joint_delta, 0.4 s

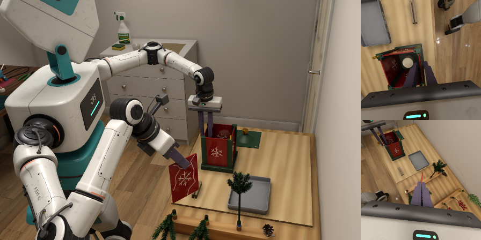R joints 67 58 -35 127 -93 95 22, 441 -196 336, 43 34 -84, 63 -78 1, 2. L joints 91 45 -96 93 -90 85 -56, 501 243 148, 0 0 -100, -98 22 0, 22. Torso joints 386. Base. Camera 524 -963 924, -9 86 -50, 100 6 -7

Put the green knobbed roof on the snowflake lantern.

R500500500500500500500498 L549502528499533560527530 B500500500
